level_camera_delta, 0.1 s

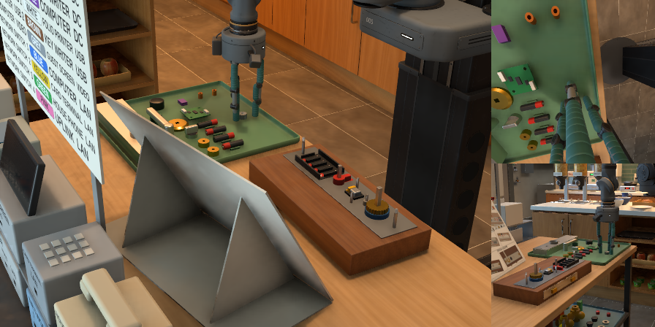R -1 723 1555, -1 100 0, 50 0 87, 44. Camera 1567, 0 49 87, 100 -1 0

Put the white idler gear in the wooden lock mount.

R500501500500500500500
